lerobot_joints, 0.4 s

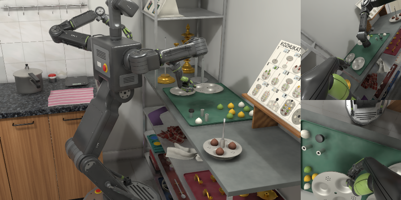R joints 99 12 -114 106 71 -91 -44, 465 -111 124, 70 -62 -35, -29 20 -94, 0, tips 16 43 122, 23 55 124, 6 56 124, -10 42 56, -22 42 51. L joints 79 131 -44 134 146 -69 -30, 215 329 355, 13 -12 -98, -73 66 -17, 96, tips 15 12 123, 21 -106 124, 4 -106 125, -13 -107 122, -28 -104 102. Torso joints 457. Base. Camera -720 -1591 800, 47 80 -37, 86 -52 -1
{"right_j1.pos": 99.4, "right_j2.pos": 12.5, "right_j3.pos": -114.5, "right_j4.pos": 106.4, "right_j5.pos": 70.6, "right_j6.pos": -90.6, "right_j7.pos": -44.1, "right_grip.pos": 0, "right_thumb_x.pos": 16.2, "right_thumb_y.pos": 43.0, "right_thumb_z.pos": 121.8, "right_index_x.pos": 22.7, "right_index_y.pos": 54.7, "right_index_z.pos": 124.5, "right_middle_x.pos": 6.2, "right_middle_y.pos": 56.1, "right_middle_z.pos": 124.1, "right_ring_x.pos": -10.5, "right_ring_y.pos": 42.0, "right_ring_z.pos": 56.3, "right_little_x.pos": -21.8, "right_little_y.pos": 41.6, "right_little_z.pos": 51.1, "left_j1.pos": 78.8, "left_j2.pos": 130.7, "left_j3.pos": -43.9, "left_j4.pos": 133.7, "left_j5.pos": 145.7, "left_j6.pos": -69.0, "left_j7.pos": -29.9, "left_grip.pos": 100, "left_thumb_x.pos": 15.0, "left_thumb_y.pos": 12.0, "left_thumb_z.pos": 123.1, "left_index_x.pos": 21.1, "left_index_y.pos": -105.7, "left_index_z.pos": 124.2, "left_middle_x.pos": 4.0, "left_middle_y.pos": -106.2, "left_middle_z.pos": 125.3, "left_ring_x.pos": -12.5, "left_ring_y.pos": -106.9, "left_ring_z.pos": 121.5, "left_little_x.pos": -28.1, "left_little_y.pos": -104.4, "left_little_z.pos": 102.2, "t1.pos": 457.1, "forward.pos": 0.0, "left.pos": 0.0, "turn_left.pos": 0.0}

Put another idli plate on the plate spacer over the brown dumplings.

{"right_j1.pos": 99.4, "right_j2.pos": 12.0, "right_j3.pos": -114.5, "right_j4.pos": 105.9, "right_j5.pos": 70.6, "right_j6.pos": -90.8, "right_j7.pos": -44.1, "right_grip.pos": 0, "right_thumb_x.pos": 19.0, "right_thumb_y.pos": 64.3, "right_thumb_z.pos": 111.3, "right_index_x.pos": 21.4, "right_index_y.pos": 44.0, "right_index_z.pos": 119.5, "right_middle_x.pos": 5.2, "right_middle_y.pos": 46.2, "right_middle_z.pos": 119.0, "right_ring_x.pos": -10.6, "right_ring_y.pos": 42.0, "right_ring_z.pos": 56.6, "right_little_x.pos": -21.4, "right_little_y.pos": 41.5, "right_little_z.pos": 51.1, "left_j1.pos": 78.7, "left_j2.pos": 130.6, "left_j3.pos": -44.4, "left_j4.pos": 133.3, "left_j5.pos": 145.5, "left_j6.pos": -69.0, "left_j7.pos": -30.2, "left_grip.pos": 100, "left_thumb_x.pos": 15.0, "left_thumb_y.pos": 12.0, "left_thumb_z.pos": 123.1, "left_index_x.pos": 21.1, "left_index_y.pos": -105.6, "left_index_z.pos": 124.2, "left_middle_x.pos": 4.0, "left_middle_y.pos": -106.2, "left_middle_z.pos": 125.3, "left_ring_x.pos": -12.6, "left_ring_y.pos": -106.9, "left_ring_z.pos": 121.5, "left_little_x.pos": -28.2, "left_little_y.pos": -104.3, "left_little_z.pos": 102.2, "t1.pos": 457.1, "forward.pos": -82.8, "left.pos": -27.9, "turn_left.pos": -12.6}
